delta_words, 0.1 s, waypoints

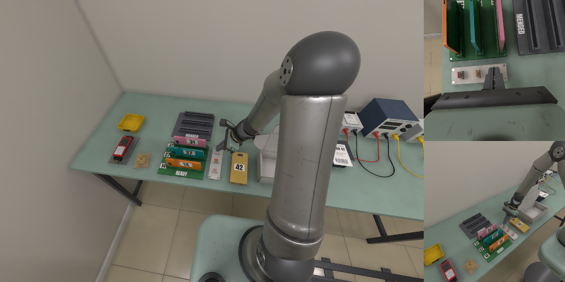R 33 641 425, -55 83 9, 15 0 99, 2. Camera 709, 0 81 59, 100 0 0

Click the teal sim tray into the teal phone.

R left 19 up 29 near 9 tipaway 0 close 1
